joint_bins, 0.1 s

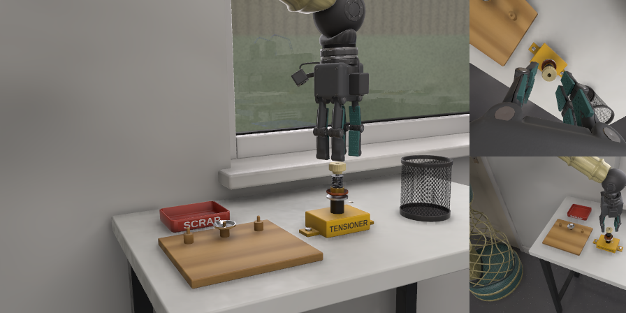R joints 122 19 -33 63 21 -61 66, 818 -703 1083, 0 0 -100, 94 -34 0, 45. Torso joints 736. Base. Camera -8 -852 1222, 91 38 -18, 38 -92 -4

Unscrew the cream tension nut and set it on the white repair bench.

125 125 121 127 138 124 166 103 128 128 128 128
